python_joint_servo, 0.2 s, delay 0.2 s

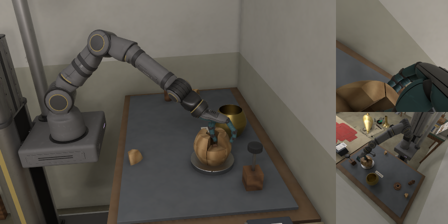R joints -4 39 -33 88 56 13 -39, 621 -210 119, 19 -10 -98, 89 -41 21, 44, tips 12 11 105, 18 67 106, 3 67 106. Torso joints 459. Base. Camera 415 -1100 694, 3 89 -46, 100 -6 -5
arm.servo_j([-0.074, 0.673, -0.584, 1.539, 0.978, 0.234, -0.682])
arm.gripper.move(0.044)
arm.move_thumb(0.012, 0.011, 0.105)
arm.move_index(0.018, 0.067, 0.106)
arm.move_middle(0.003, 0.067, 0.106)
torso.move(0.459)
base.move(0.000, 0.000, 0.000)

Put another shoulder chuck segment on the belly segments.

arm.servo_j([-0.176, 0.633, -0.728, 1.499, 0.872, 0.363, -0.562])
arm.gripper.move(0.046)
arm.move_thumb(0.012, 0.010, 0.105)
arm.move_index(0.018, 0.068, 0.106)
arm.move_middle(0.003, 0.068, 0.106)
